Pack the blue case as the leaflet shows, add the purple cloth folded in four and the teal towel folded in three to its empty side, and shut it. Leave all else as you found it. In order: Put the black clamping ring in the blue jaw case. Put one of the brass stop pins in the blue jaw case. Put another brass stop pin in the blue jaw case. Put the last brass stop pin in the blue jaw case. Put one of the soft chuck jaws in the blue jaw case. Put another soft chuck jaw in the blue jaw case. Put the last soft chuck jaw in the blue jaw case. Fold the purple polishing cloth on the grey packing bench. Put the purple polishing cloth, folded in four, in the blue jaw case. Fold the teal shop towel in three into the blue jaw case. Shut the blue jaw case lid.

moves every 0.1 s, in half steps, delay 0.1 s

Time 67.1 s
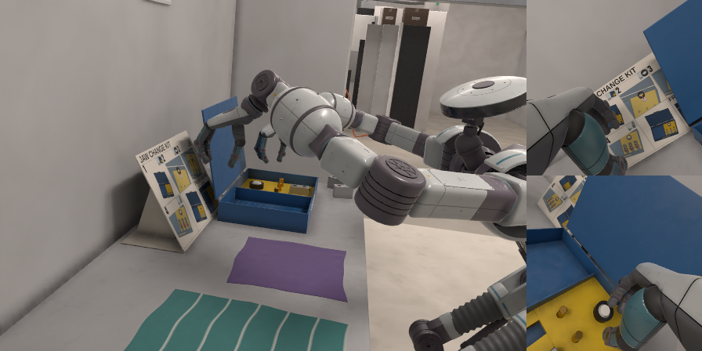C516 R520616708508600501403508479035t521530653i534586654m509585655e640587762 L476589579492600502598508481050t521477653i534407654m509407655e572572485

B449516476
B441519472
B437521470
B437522470
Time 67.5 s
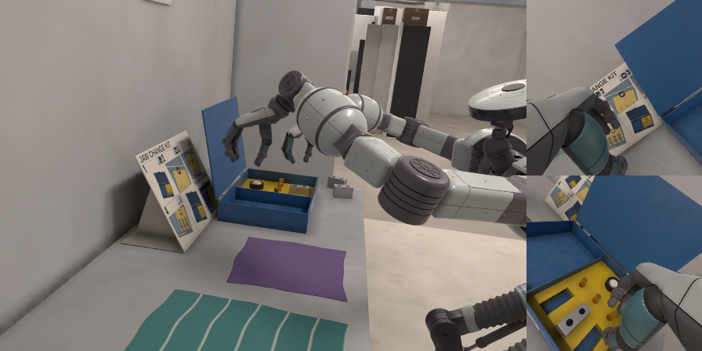C516 R550615713507600501401507486035t521530653i534586654m509585655e669587759 L498587588492600502596509475050t521477653i534407654m509407655e584572487

B440521472
B446518474
B455514478
B466511484
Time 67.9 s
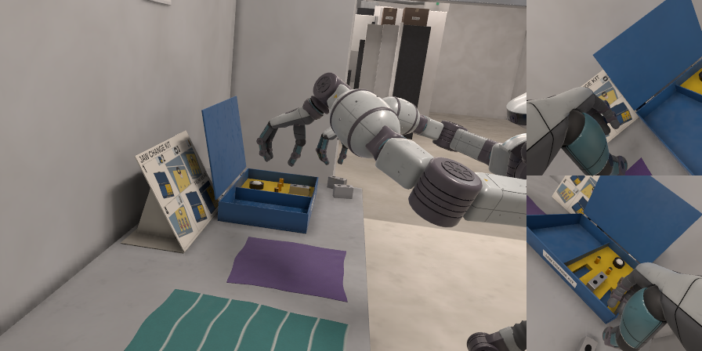C516 R584614716507600501400507493035t521530653i534586654m509585655e706587752 L522587595491600503594509467050t521477653i534407654m509407655e600572488

B480507490
hold
hold
hold
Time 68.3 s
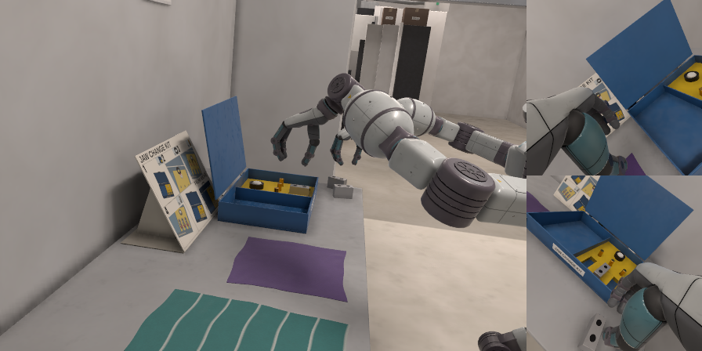C516 R594614716506600500400506496035t521530653i534586654m509585655e722587749 L529587597491600503593509465050t521477653i534407654m509407655e607572488

hold
hold
hold
hold
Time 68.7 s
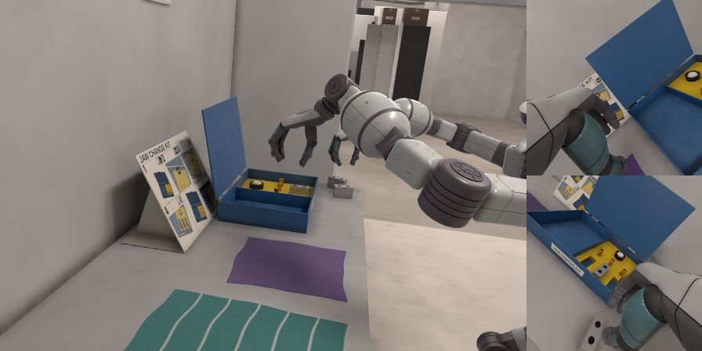C516 R593615717507600500400507496035t521530653i534586654m509585655e721587749 L528587597492600503593509465050t521477653i534407654m509407655e606573488

hold
hold
hold
R502512499t500499500i500501500m500502500
